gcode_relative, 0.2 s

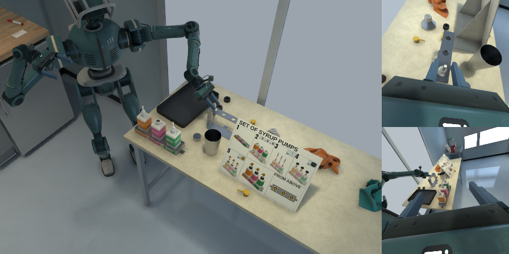R 320 -211 444, 64 73 -23, 75 -67 -3, 110. L 575 475 178, 65 40 -65, 52 -85 -1, 30. Base. Camera 1701 -184 1420, -61 28 -74, 40 91 1

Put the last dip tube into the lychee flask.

T2 G91 G1 X0.0 Y0.2 Z-1.1
